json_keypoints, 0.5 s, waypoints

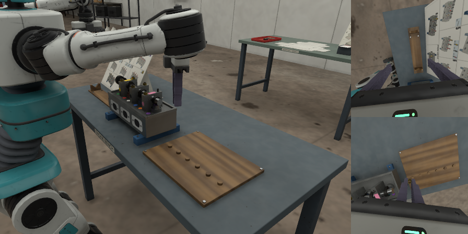R 423 -285 165, 0 -1 -100, -55 -83 1, 12. L 443 324 215, 0 0 -100, 99 -15 0, 128. Base. Camera -178 -865 504, 65 63 -43, 70 -71 1
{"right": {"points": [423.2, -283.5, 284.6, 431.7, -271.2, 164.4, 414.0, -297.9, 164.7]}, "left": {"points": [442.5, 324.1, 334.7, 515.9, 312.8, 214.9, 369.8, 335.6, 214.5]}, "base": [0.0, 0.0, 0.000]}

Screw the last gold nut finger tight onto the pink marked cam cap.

{"right": {"points": [440.2, -191.8, 321.6, 437.0, -182.8, 201.6, 443.3, -202.2, 201.7]}, "left": {"points": [442.7, 324.5, 334.5, 515.9, 313.1, 214.6, 369.8, 335.9, 214.4]}}
